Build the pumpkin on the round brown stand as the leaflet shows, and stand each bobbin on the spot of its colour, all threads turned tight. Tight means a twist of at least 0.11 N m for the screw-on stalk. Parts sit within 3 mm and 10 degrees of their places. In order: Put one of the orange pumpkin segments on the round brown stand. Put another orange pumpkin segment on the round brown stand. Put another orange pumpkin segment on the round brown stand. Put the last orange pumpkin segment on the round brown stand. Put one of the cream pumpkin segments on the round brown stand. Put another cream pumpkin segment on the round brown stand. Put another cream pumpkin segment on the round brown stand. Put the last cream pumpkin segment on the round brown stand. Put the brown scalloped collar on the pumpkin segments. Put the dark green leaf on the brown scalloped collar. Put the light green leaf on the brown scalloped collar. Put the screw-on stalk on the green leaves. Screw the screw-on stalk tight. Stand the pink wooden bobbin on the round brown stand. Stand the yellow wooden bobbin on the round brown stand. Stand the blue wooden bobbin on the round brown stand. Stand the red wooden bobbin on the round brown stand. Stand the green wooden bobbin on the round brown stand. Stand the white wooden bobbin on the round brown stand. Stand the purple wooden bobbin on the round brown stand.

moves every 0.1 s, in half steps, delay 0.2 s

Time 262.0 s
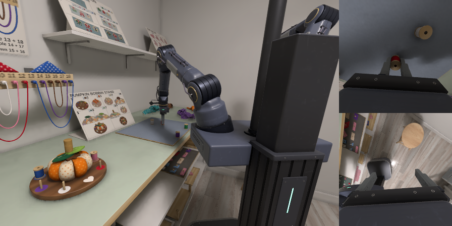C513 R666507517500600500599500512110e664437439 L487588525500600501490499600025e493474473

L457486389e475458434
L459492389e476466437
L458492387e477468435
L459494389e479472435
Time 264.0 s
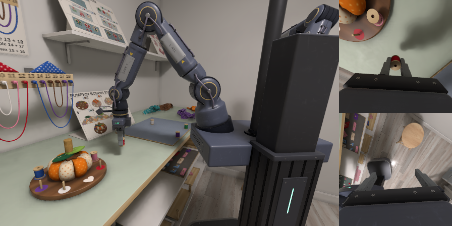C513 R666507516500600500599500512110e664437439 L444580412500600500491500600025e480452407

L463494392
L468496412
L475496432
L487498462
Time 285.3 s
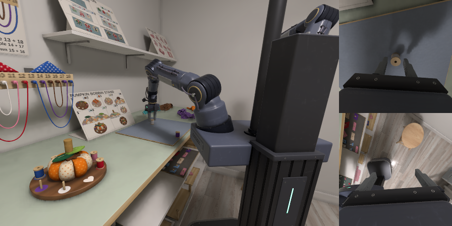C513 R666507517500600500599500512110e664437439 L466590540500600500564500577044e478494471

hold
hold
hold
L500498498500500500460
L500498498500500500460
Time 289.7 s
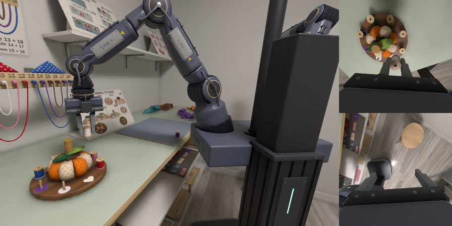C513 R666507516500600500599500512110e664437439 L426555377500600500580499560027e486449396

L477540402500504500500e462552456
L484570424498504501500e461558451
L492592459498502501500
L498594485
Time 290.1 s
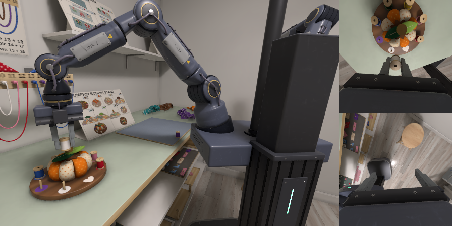C513 R666507516500600500599500512110e664437439 L420560356501600501581499558027e479458389

L500582498
L500554500
L501524502
L502504500
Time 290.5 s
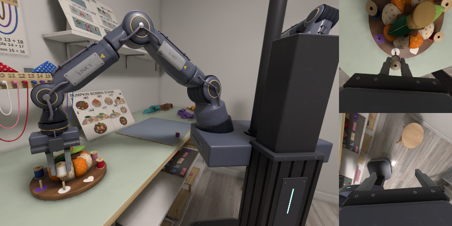C513 R666507516500600500599500512110e664437439 L419578352500600500582499557027e472468382

hold
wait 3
L500498502
hold
hold
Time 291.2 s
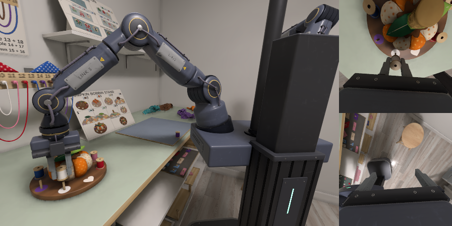C513 R666507516500600500599500512110e664437439 L419579352500600500582500557027e471470382

hold
L502512500
L500524500
L500528500
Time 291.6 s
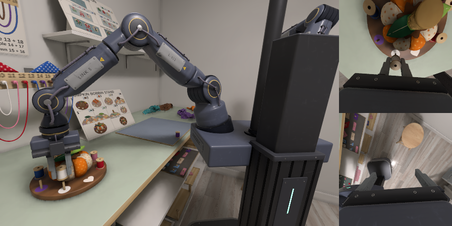C513 R666507516500600500599500512110e664437439 L419579352500600500582500557027e471470382

L500526500
L502526500
L502524500
L500522500
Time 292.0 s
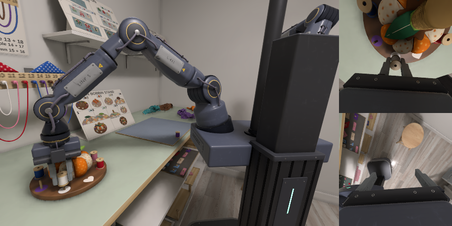C513 R666507516500600500599500512110e664437439 L419585353500600500582500558027e469473381

L500522500
hold
L502504500
hold
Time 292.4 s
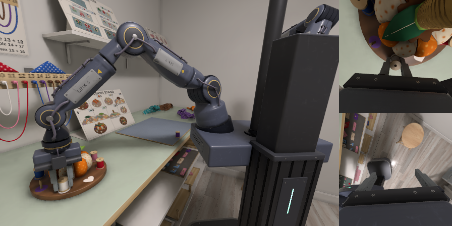C513 R666507516500600500599500512110e664437439 L419590353500600500582500558027e468477380

hold
L502500500500500500514
hold
hold
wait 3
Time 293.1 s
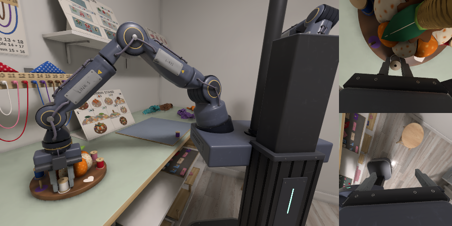C513 R666507516500600500599500512110e664437439 L419590353500600500582500558037e468477380

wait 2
L500468500500500500503
L500436500
L502404500
L510400511
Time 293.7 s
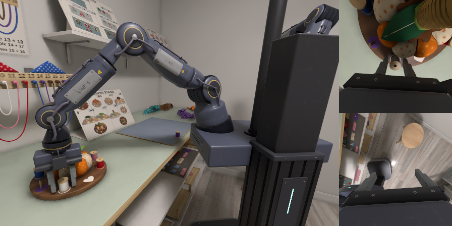C513 R666507516500600500599500512110e664437439 L419589353500600500582500557041e468476380

L525424539500498500500
L544458573499496498500
L556488592499494496500
L558500599499494496500
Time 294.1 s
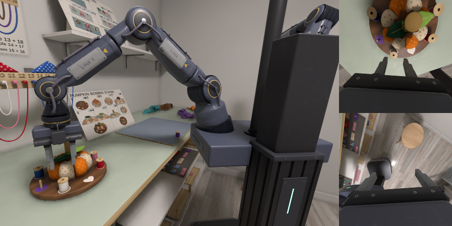C513 R666507516500600500599500512110e664437439 L421571356500600500582500558044e475463386

L561506597499494498500
L559506597497494497500
L560508599497494497500
L561508597499496496500
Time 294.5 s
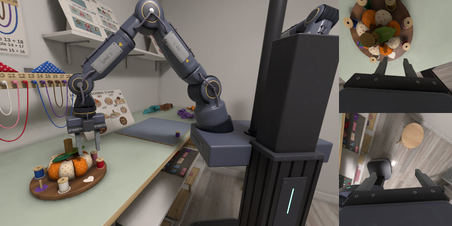C513 R666507516500600500599500512110e664437439 L432570375502600498579500561044e480454396

L561508597499496496500
L557506594499494498500
L557506596499494498500
L559506597499494498500
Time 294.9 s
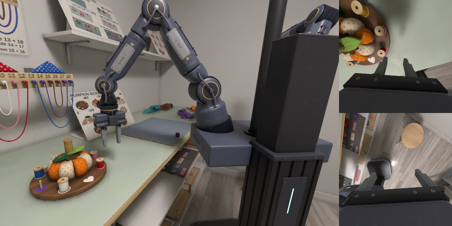C513 R666507516500600500599500512110e664437439 L444572395504600497577499564044e485448405

L561508597499494496500
L561508595497494495500
L561508593497494497500
L565508594499494498500
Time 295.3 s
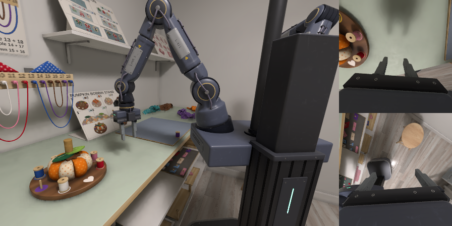C513 R666507516500600500599500512110e664437439 L456573416506600495574499567044e488445411

L570508591499494498500
L571508589499494498500e496506532
L574506586499494498500
L575506582499494498500
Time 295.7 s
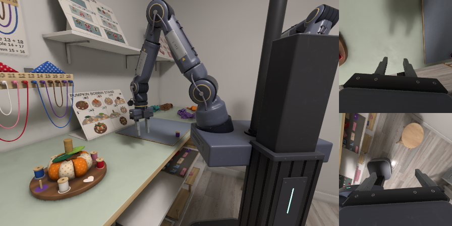C513 R666507516500600500599500512110e664437439 L469575435508599493571499570044e489445418

L581508582499494498500
L581508580499494496500
L584508576499494496500
L585506572497494497500
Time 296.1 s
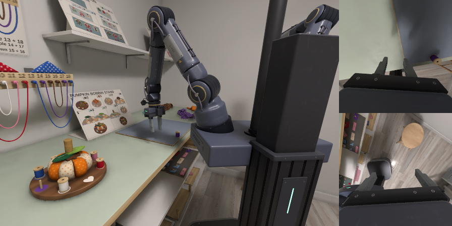C513 R666507516500600500599500512110e664437439 L484577452509599491569500573044e488447427

L588506569497494497500
L584506562499494498500
L572506549
L557504535500496498500
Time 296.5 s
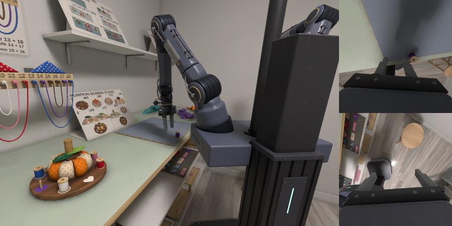C513 R666507517500600500599500512110e664437439 L502578468512599489566500575044e491449441

L533500518
L509500504
hold
hold
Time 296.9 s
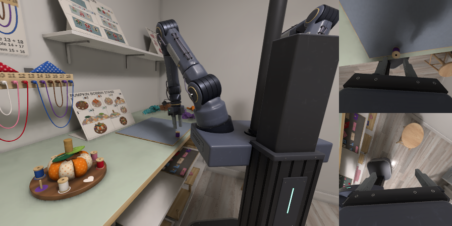C513 R666507517500600500599500512110e664437439 L514579476513599489564500577044e494451449

hold
hold
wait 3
L499518498
L499536496498500500500
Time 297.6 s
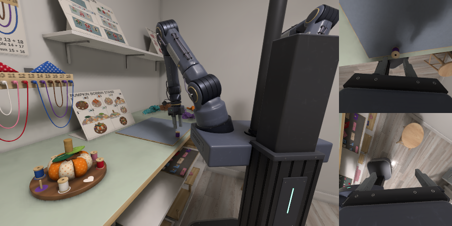C513 R666507517500600500599500512110e664437439 L514579476513599489564500577044e494451449

L500548498e488536542
L500548498e489538543
L500544498e493532537
L500532498
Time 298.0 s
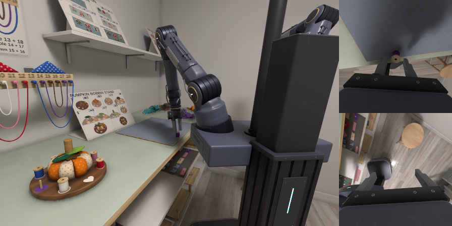C513 R666507517500600500599500512110e664437439 L514587476513598488564500577044e493455454

L500518498
hold
hold
hold
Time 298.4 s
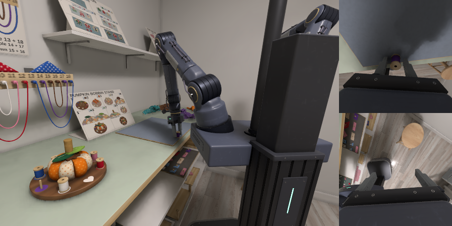C513 R666507517500600500599500512110e664437439 L514593475513598488564500577044e492461460

L500498498500502500460
L500500498500500500460
L500500500502500500460
hold
L500498498500500500462
hold
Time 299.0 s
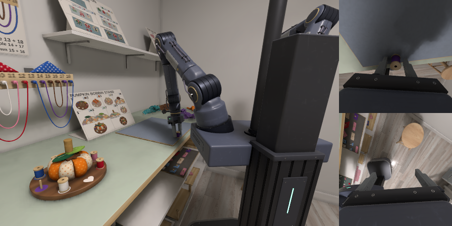C513 R666507517500600500599500512110e664437439 L514593475513598489564500577038e492461461

hold
hold
L495484495500498500500
L484460490500494500500
L463446476500486500500
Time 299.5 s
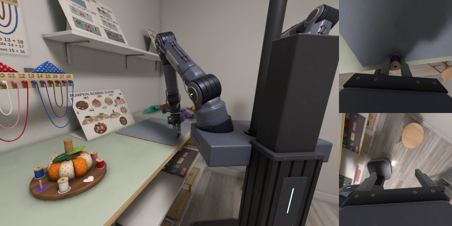C513 R666507517500600500599500512110e664437439 L514593475513598489564500577027e492461461

L435450461500476500500
L414460446500468500500
L408468440500466500500
L411470435500466500500
